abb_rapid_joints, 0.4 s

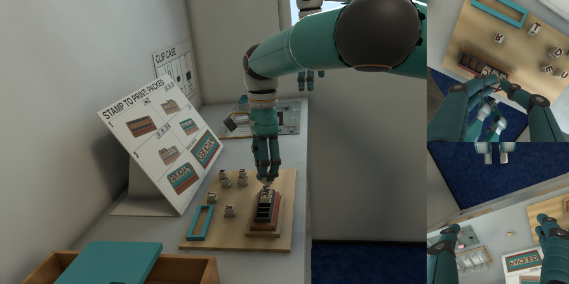R joints 136 44 -77 88 112 -97 -14, 480 0 222, 0 0 -100, 0 100 0, 126, tips 0 -75 146, 12 74 147, -12 74 147. L joints 135 87 -108 108 -79 78 -4, 505 324 95, 6 8 -99, 66 -75 -2, 8, tips 0 13 145, 12 -9 144, -12 -16 147. Torso joints 373. Camera 194 975 446, 51 -78 -35, -86 -50 -15
T_ROB_R: MoveAbsJ [136.4,43.6,-76.6,87.9,112.4,-97.2,-13.8], vmax, fine, tool0;
T_ROB_R: g_MoveTo 126.1;
T_ROB_R: Set_thumb [0.0,-74.9,145.6];
T_ROB_R: Set_index [11.5,73.6,146.7];
T_ROB_R: Set_middle [-11.5,73.6,146.7];
T_ROB_L: MoveAbsJ [135.2,87.1,-108.0,108.3,-79.0,77.9,-3.7], vmax, fine, tool0;
T_ROB_L: g_MoveTo 7.9;
T_ROB_L: Set_thumb [0.0,12.7,144.8];
T_ROB_L: Set_index [11.5,-9.1,144.3];
T_ROB_L: Set_middle [-11.5,-15.5,147.2];
Set_torso [372.8];

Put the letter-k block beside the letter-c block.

T_ROB_L: MoveAbsJ [135.8,88.9,-110.7,106.5,-80.2,82.0,25.9], vmax, fine, tool0;
T_ROB_L: g_MoveTo 0.0;
T_ROB_L: Set_thumb [0.0,6.5,142.8];
T_ROB_L: Set_index [11.5,-9.8,144.2];
T_ROB_L: Set_middle [-11.5,-4.5,143.2];
